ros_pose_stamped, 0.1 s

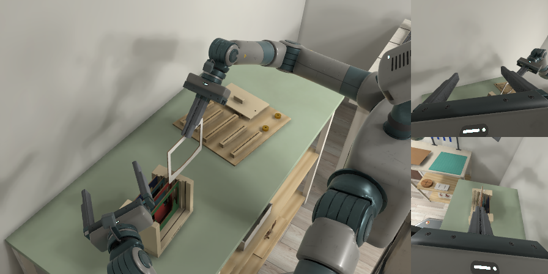R 570 127 327, -1 71 -71, 100 2 1, 2. L 570 437 408, 77 -63 -12, -54 -74 41, 128. Base. Camera 32 896 1223, 38 -61 -70, -83 -55 4
right_pose: {position: {x: 0.5699, y: 0.1265, z: 0.3271}, orientation: {x: -0.646, y: -0.660, z: -0.272, w: 0.272}}
right_gripper: {position: 0.0017}
left_pose: {position: {x: 0.5696, y: 0.4371, z: 0.4077}, orientation: {x: 0.740, y: -0.096, z: 0.567, w: 0.348}}
left_gripper: {position: 0.1280}
base: {forward: 0.0000, left: 0.0000, turn_left: 0.000}

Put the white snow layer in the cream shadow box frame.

right_pose: {position: {x: 0.5548, y: 0.1897, z: 0.3339}, orientation: {x: -0.636, y: -0.668, z: -0.271, w: 0.275}}
right_gripper: {position: 0.0000}
left_pose: {position: {x: 0.5696, y: 0.4370, z: 0.4078}, orientation: {x: 0.740, y: -0.097, z: 0.567, w: 0.348}}
base: {forward: -0.0002, left: -0.0001, turn_left: 0.000}
